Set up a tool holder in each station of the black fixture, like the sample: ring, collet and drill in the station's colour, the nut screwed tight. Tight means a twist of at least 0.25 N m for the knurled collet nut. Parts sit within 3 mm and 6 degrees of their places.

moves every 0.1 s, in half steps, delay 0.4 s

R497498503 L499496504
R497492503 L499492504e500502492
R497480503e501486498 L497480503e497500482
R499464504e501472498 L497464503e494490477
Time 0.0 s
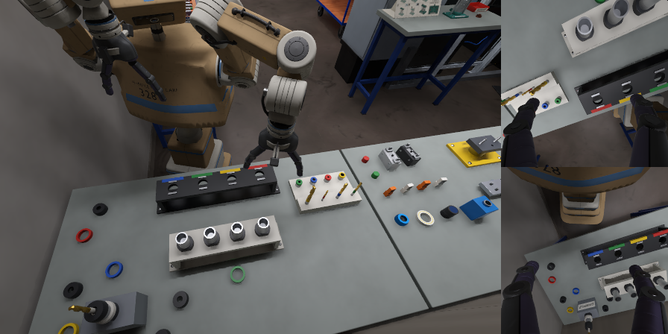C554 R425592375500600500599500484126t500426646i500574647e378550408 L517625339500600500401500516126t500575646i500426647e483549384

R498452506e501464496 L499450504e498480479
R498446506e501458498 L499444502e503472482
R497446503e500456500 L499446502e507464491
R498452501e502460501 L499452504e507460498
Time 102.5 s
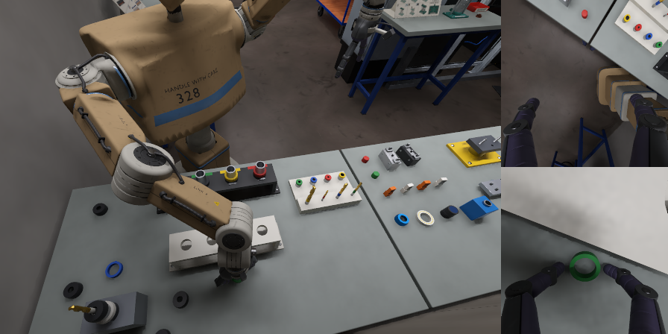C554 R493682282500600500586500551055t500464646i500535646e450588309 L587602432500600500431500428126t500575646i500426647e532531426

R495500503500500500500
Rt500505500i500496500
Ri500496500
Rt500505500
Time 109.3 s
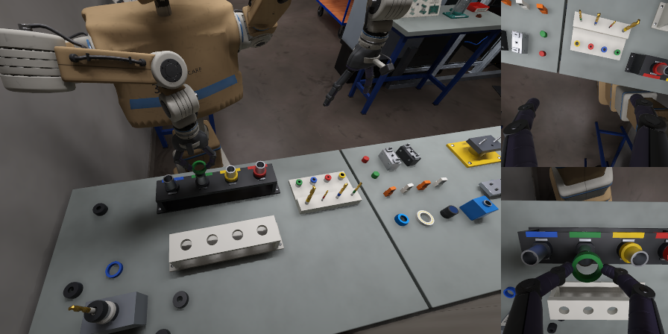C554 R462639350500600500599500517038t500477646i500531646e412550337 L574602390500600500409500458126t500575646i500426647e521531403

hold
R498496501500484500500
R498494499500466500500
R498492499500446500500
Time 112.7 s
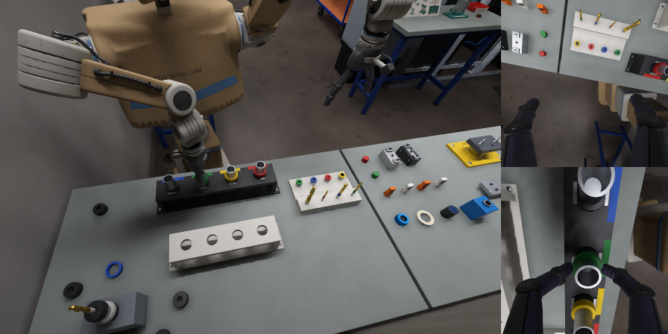C554 R462656349499600501479498598038t500477646i500531646e418554339 L574602390500600500409500458126t500575646i500426647e521531403

Rt500508498i500486497
Rt500499500i500499500
Rt500498500i500502500
Rt500496500i500504500
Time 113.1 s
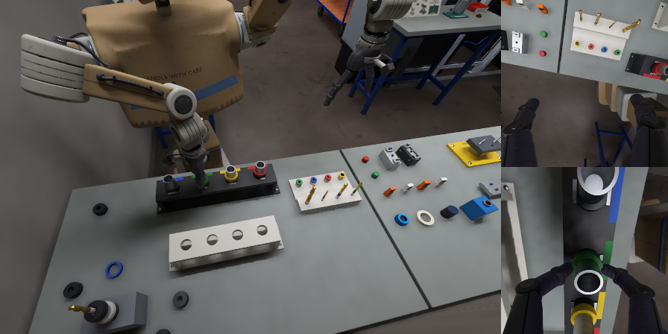C554 R462656349499600501479498598038t500477646i500531646e418555339 L574602390500600500409500458126t500575646i500426647e521531403

Rt500491500i500506500
Rt500490500i500506500
Rt500494500i500501500
Ri500498500
hold
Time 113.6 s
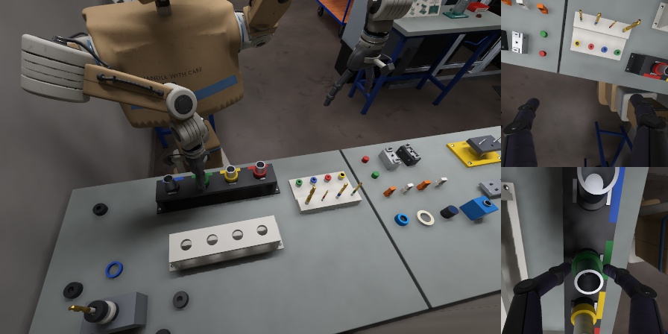C554 R462656349499600501479499598046t500472646i500534646e418555339 L574602390500600500409500458126t500575646i500426647e521531403

hold
hold
R496480501t500498500i500501500
R494460498500502500500i500501500
R483440487502504501500
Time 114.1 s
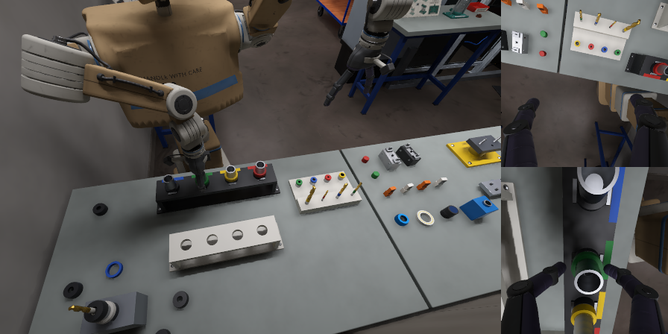C554 R462656349499600501479499598053t500466646i500535646e418555339 L574602390500600500409500458126t500575646i500426647e521531403

R467434470500506500500e453454497
R448444450500508500500e437460488
R433466435500510500500e431478480
R426488429500512500500
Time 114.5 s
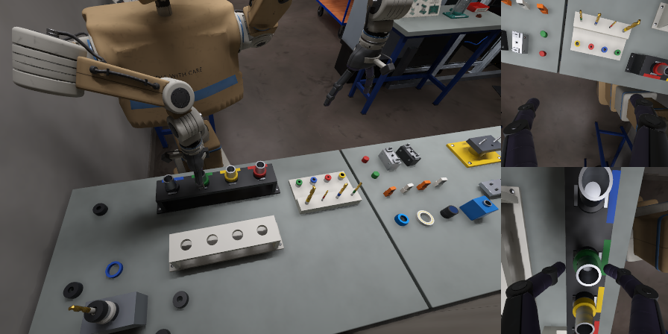C554 R461649348499600502480498598055t500464646i500536646e415550339 L574602390500600500409500458126t500575646i500426647e521531403

R423500426500512500500
R423510426499510502500
R427516427499510502500
R428520430498512499500e440540469
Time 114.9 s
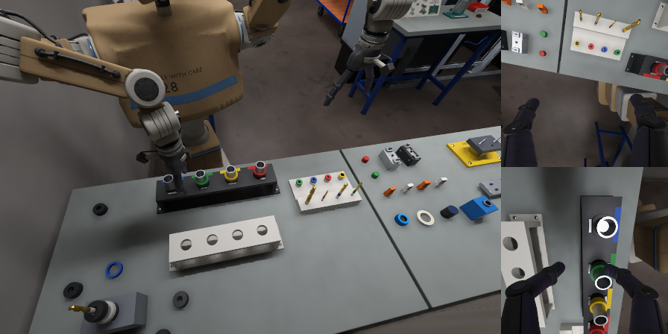C554 R450642337500600502486498599055t500464646i500536646e404544337 L574602390500600500409500457126t500575646i500426647e521531403

R426524429498512499500e436550468
R425528429498512501500e441552473
R427530427498512501500e452548480
R428530430498512501500e456544486
